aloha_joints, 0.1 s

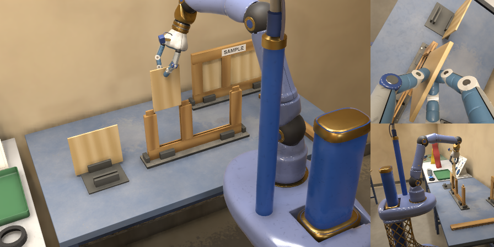R joints -23 13 -11 88 30 77 7, 472 221 359, -4 45 -89, 100 1 -4, 2, tips 0 -12 146, 5 5 146, -6 5 145. Torso joints 592. Base. Camera -905 756 1106, 77 -33 -55, -43 -90 -5
[-0.403, 0.231, -0.184, 1.540, 0.517, 1.338, 0.116, 0.01, 0.000, -0.012, 0.146, 0.005, 0.005, 0.146, -0.006, 0.005, 0.145, 0.592, 0.000, 0.000, 0.000]

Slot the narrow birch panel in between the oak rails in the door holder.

[-0.402, 0.234, -0.182, 1.565, 0.519, 1.314, 0.104, 0.00, 0.000, 0.001, 0.140, -0.009, -0.005, 0.135, 0.007, -0.005, 0.136, 0.592, 0.000, 0.000, 0.000]
